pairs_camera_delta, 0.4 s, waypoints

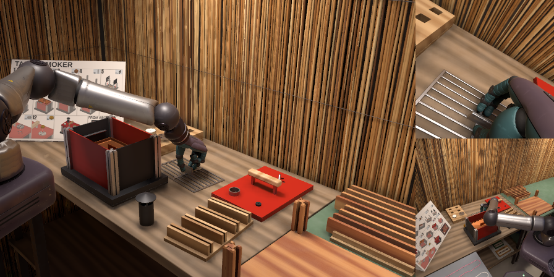R -63 87 1408, -11 87 47, 76 -23 61, 20, tips 15 29 124, 23 64 125, 7 65 125, -10 40 66, -22 39 59. Base. Camera 654, 2 -92 -39

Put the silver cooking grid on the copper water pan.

position x=+0 y=+1 z=+1 grip=-7 thumb thumb_x=+0 thumb_y=+3 thumb_z=+1 index index_x=+0 index_y=-5 index_z=+0 middle middle_x=+0 middle_y=-5 middle_z=+0 ring ring_x=+0 ring_y=+0 ring_z=+0 little little_x=+0 little_y=+0 little_z=+0 | base forward=+0 left=+0 turn_left=+0.0
